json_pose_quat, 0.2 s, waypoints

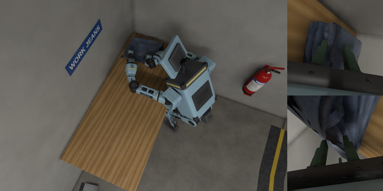R 624 27 894, 81 -32 -50, -25 59 -77, 34. L 779 113 895, 69 -43 -59, 27 -60 75, 34. Base. Camera -263 921 2562, 31 -31 -90, -70 -71 0
{"right": {"position": [0.624, 0.027, 0.894], "rotation": [0.372, -0.306, 0.809, -0.336], "gripper": 0.034}, "left": {"position": [0.779, 0.113, 0.895], "rotation": [0.350, 0.846, 0.278, 0.291], "gripper": 0.034}, "base": [0.000, 0.000, 0.000]}

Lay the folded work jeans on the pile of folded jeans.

{"right": {"position": [0.610, 0.061, 0.895], "rotation": [0.369, -0.303, 0.817, -0.321]}, "left": {"position": [0.766, 0.146, 0.896], "rotation": [0.333, 0.854, 0.276, 0.288]}}
